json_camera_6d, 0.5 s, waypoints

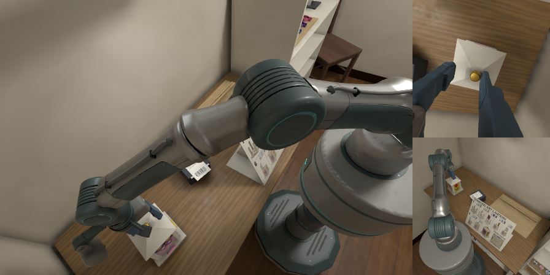R -195 277 587, 8 60 79, -70 60 -39, 51. Base. Camera 823, -9 -59 -80
{"arm": {"position": [-0.195, 0.277, 0.587], "rotation": [0.711, 0.522, -0.470, -0.698, 0.603, -0.387], "gripper": 0.051}, "base": [0.000, 0.000, 0.000]}

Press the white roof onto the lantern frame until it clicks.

{"arm": {"position": [-0.188, 0.205, 0.548], "rotation": [0.712, 0.522, -0.470, -0.697, 0.608, -0.380], "gripper": 0.051}, "base": [0.000, 0.000, 0.000]}
